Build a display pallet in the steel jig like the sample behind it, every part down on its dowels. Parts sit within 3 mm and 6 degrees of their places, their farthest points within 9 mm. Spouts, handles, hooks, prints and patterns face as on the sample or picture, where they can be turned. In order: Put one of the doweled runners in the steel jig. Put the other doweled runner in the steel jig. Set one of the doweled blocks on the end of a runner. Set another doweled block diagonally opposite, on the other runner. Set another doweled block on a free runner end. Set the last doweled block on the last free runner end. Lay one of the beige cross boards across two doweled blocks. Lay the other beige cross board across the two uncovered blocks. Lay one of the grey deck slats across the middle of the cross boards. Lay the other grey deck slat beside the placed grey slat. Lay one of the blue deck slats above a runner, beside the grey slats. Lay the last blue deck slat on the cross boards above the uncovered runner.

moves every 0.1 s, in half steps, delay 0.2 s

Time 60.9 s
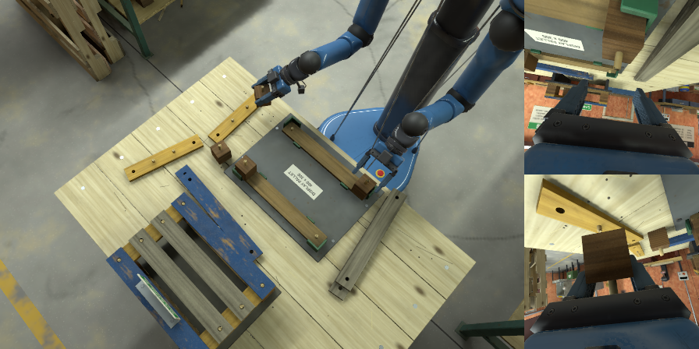C567 R492803457423561483522500402057e590793521 L579797371444561444571500430081e670794449

R565504447500462500500
R563506443500462498500
R559508441498464498500
R553512443498468500500
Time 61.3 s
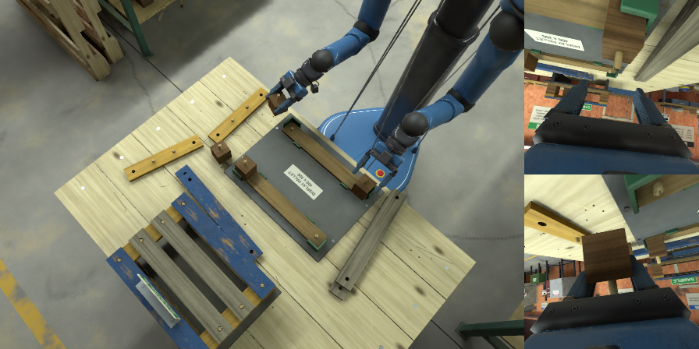C567 R508804445432561460551500414057e597794528 L579797371444561444571500430081e670794449

R543518453500474500500
R531522465500482500500
R514518480500490500500
R504510494
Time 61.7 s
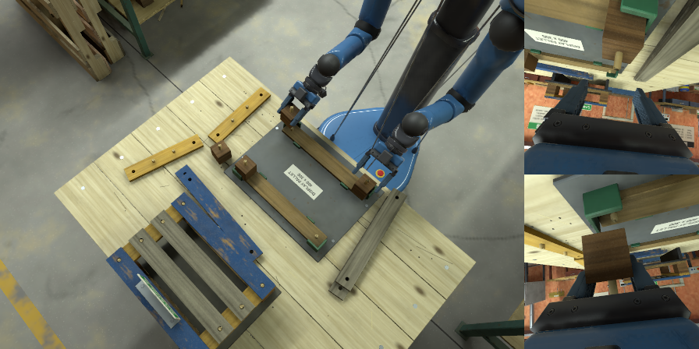C567 R518807434441561446567500426057e597794528 L579797371444561444571500430081e670794449

hold
hold
hold
R500502498
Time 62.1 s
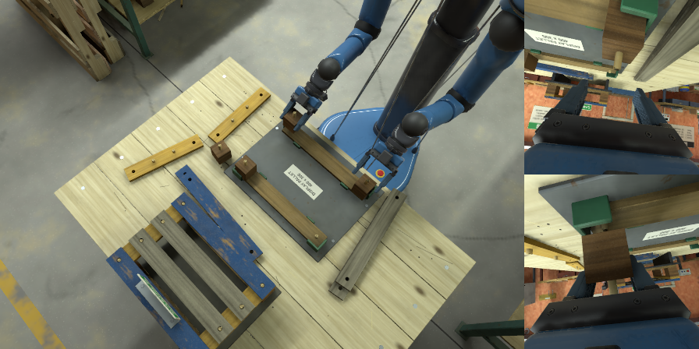C567 R520809432444561444571500429057e597794528 L579797371444561444571500430081e670794449

R500506494500498500500
R498510494
R498516498
R500520500
R502520500
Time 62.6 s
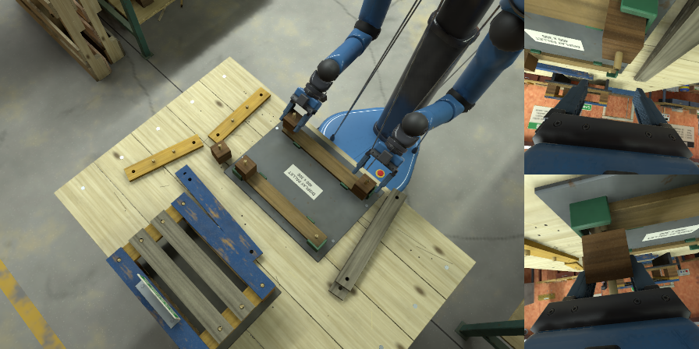C567 R520811431444561443571500430057e597794528 L579797371444561444571500430081e670794449

R502520500
R500520500
R500524502
R500526500
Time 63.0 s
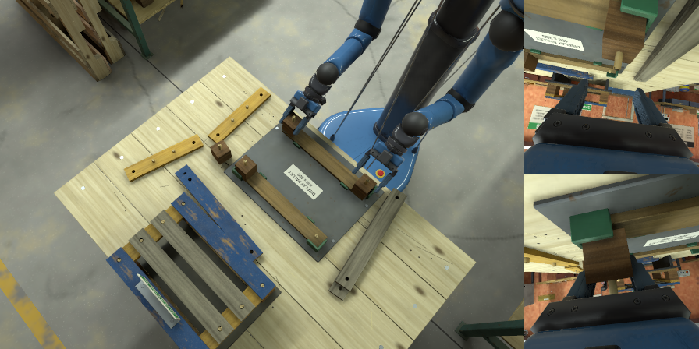C567 R520815431444561443571500430057e597794529 L579797371444561444571500430081e670793449

R500524500
R500524500502500496500
hold
hold
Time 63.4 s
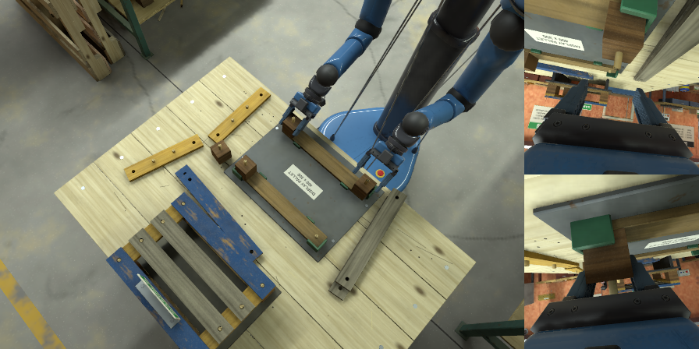C567 R520817431444560443571500430057e598794529 L580797371444561444571500430081e670793449

R500516500500500498500
R502510500
R502506500
R502502500
hold
